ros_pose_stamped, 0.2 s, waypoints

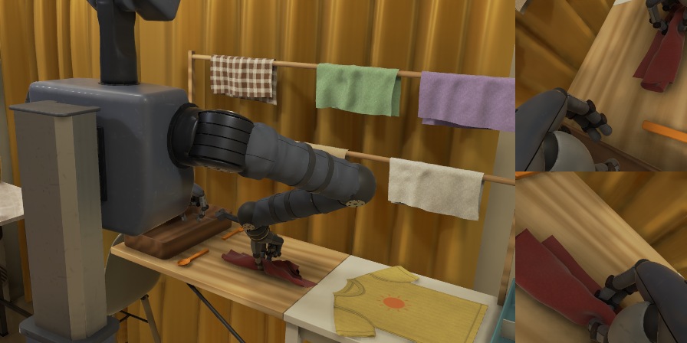R 471 -123 19, 3 0 -100, 100 1 3, 4, tips 16 40 122, 23 58 124, 6 59 124, -10 43 56, -22 42 51. L 497 137 103, 0 0 -100, -69 72 0, 26, tips 15 -26 124, 24 -67 126, 6 -68 125, -10 -40 66, -21 -39 59. Base. Camera -715 -689 680, 86 43 -28, 46 -89 4
right_pose: {position: {x: 0.4713, y: -0.1227, z: 0.0194}, orientation: {x: 0.705, y: 0.709, z: 0.010, w: 0.009}}
right_gripper: {position: 0.0041}
right_thumb: {thumb_x: 0.0157, thumb_y: 0.0396, thumb_z: 0.1221}
right_index: {index_x: 0.0229, index_y: 0.0583, index_z: 0.1244}
right_middle: {middle_x: 0.0062, middle_y: 0.0590, middle_z: 0.1241}
right_ring: {ring_x: -0.0098, ring_y: 0.0429, ring_z: 0.0559}
right_little: {little_x: -0.0218, little_y: 0.0417, little_z: 0.0512}
left_pose: {position: {x: 0.4974, y: 0.1374, z: 0.1029}, orientation: {x: 0.373, y: -0.928, z: 0.000, w: 0.001}}
left_gripper: {position: 0.0264}
left_thumb: {thumb_x: 0.0151, thumb_y: -0.0260, thumb_z: 0.1240}
left_index: {index_x: 0.0236, index_y: -0.0671, index_z: 0.1255}
left_middle: {middle_x: 0.0061, middle_y: -0.0678, middle_z: 0.1251}
left_ring: {ring_x: -0.0103, ring_y: -0.0402, ring_z: 0.0658}
left_little: {little_x: -0.0211, little_y: -0.0393, little_z: 0.0592}
base: {forward: 0.0000, left: 0.0000, turn_left: 0.000}

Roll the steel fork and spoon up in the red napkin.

right_pose: {position: {x: 0.4702, y: -0.1229, z: 0.0183}, orientation: {x: 0.705, y: 0.709, z: 0.003, w: 0.004}}
right_gripper: {position: 0.0000}
right_thumb: {thumb_x: 0.0167, thumb_y: 0.0496, thumb_z: 0.1191}
right_index: {index_x: 0.0227, index_y: 0.0533, index_z: 0.1231}
right_middle: {middle_x: 0.0058, middle_y: 0.0524, middle_z: 0.1213}
right_ring: {ring_x: -0.0099, ring_y: 0.0432, ring_z: 0.0557}
right_little: {little_x: -0.0211, little_y: 0.0410, little_z: 0.0513}
left_pose: {position: {x: 0.4978, y: 0.1373, z: 0.1028}, orientation: {x: 0.373, y: -0.928, z: -0.001, w: 0.001}}
left_gripper: {position: 0.0268}
left_thumb: {thumb_x: 0.0147, thumb_y: -0.0255, thumb_z: 0.1242}
left_index: {index_x: 0.0237, index_y: -0.0677, index_z: 0.1258}
left_middle: {middle_x: 0.0068, middle_y: -0.0672, middle_z: 0.1257}
left_ring: {ring_x: -0.0104, ring_y: -0.0403, ring_z: 0.0653}
left_little: {little_x: -0.0208, little_y: -0.0394, little_z: 0.0592}
base: {forward: 0.0000, left: 0.0000, turn_left: -0.001}
